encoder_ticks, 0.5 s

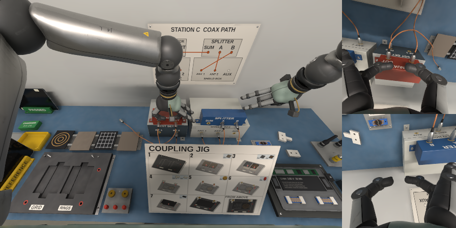R joints 133 70 -127 113 -72 0 41, 547 -409 237, 38 0 -93, 2 100 1, 22, tips 0 -20 129, 23 99 133, 0 19 131, -23 103 129. L joints 116 10 -112 100 -68 19 93, 503 7 190, 5 0 -100, -7 100 0, 22, tips 0 21 129, 23 -103 129, 0 -19 130, -23 -102 130. Torso joints 725. Base. Head 0 49. Camera 132 -4 649, 66 0 -75, 0 -100 0
3565,2844,605,3329,1230,2047,2520,22,0,-20,129,23,99,133,0,19,131,-23,103,129,3366,2164,771,3191,1270,2262,3111,22,0,21,129,23,-103,129,0,-19,130,-23,-102,130,725,0,0,2048,2048,2602

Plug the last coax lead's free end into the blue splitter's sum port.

3565,2846,605,3329,1230,2047,2519,22,0,-21,129,23,102,129,0,20,131,-23,103,129,3381,2326,698,3167,1255,2244,3079,22,0,21,129,23,-103,129,0,-19,130,-23,-103,129,725,0,0,2048,2048,2602
